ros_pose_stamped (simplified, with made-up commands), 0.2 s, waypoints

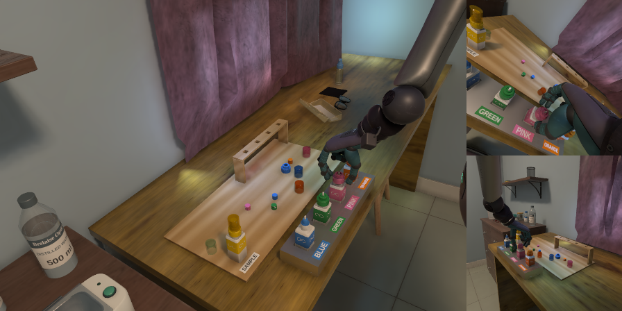R 401 -43 103, 0 -1 -100, 100 -2 0, 36, tips 15 21 124, 24 72 125, 6 73 126, -10 40 66, -21 39 60. Base. Camera 157 647 635, 54 -65 -54, -81 -59 -9
pose: {position: {x: 0.4012, y: -0.0425, z: 0.1033}, orientation: {x: 0.714, y: 0.700, z: -0.003, w: 0.002}}
gripper: {position: 0.0360}
thumb: {thumb_x: 0.0146, thumb_y: 0.0211, thumb_z: 0.1245}
index: {index_x: 0.0240, index_y: 0.0717, index_z: 0.1251}
middle: {middle_x: 0.0059, middle_y: 0.0725, middle_z: 0.1257}
ring: {ring_x: -0.0096, ring_y: 0.0398, ring_z: 0.0659}
little: {little_x: -0.0210, little_y: 0.0388, little_z: 0.0596}
base: {forward: 0.0000, left: 0.0000, turn_left: 0.000}

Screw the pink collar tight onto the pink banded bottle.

pose: {position: {x: 0.4011, y: -0.0442, z: 0.1034}, orientation: {x: 0.653, y: 0.757, z: -0.001, w: 0.001}}
gripper: {position: 0.0263}
thumb: {thumb_x: 0.0146, thumb_y: 0.0271, thumb_z: 0.1245}
index: {index_x: 0.0240, index_y: 0.0677, index_z: 0.1261}
middle: {middle_x: 0.0058, middle_y: 0.0665, middle_z: 0.1257}
ring: {ring_x: -0.0097, ring_y: 0.0398, ring_z: 0.0658}
little: {little_x: -0.0212, little_y: 0.0393, little_z: 0.0593}
base: {forward: 0.0001, left: 0.0000, turn_left: 0.000}
